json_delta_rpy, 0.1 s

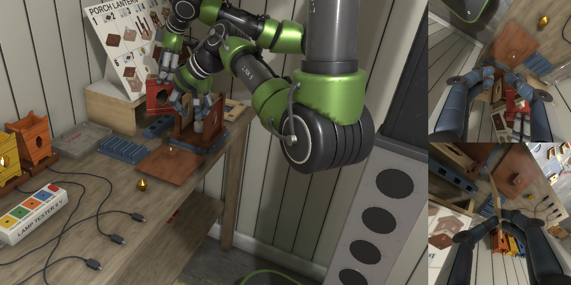R 534 7 241, 6 30 -95, -81 58 13, 0, tips 0 -8 144, 12 7 146, -12 7 146. L 378 76 216, 21 -27 -94, 79 62 0, 17, tips 0 18 145, 12 -17 146, -12 -17 146. Base. Camera -115 742 668, 44 -71 -55, -83 -56 6

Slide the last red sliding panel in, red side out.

{"right": {"position": {"x": -3.4, "y": -7.3, "z": 6.2}, "rotation": {"roll": 0.1, "pitch": 0.2, "yaw": -4.0}}}
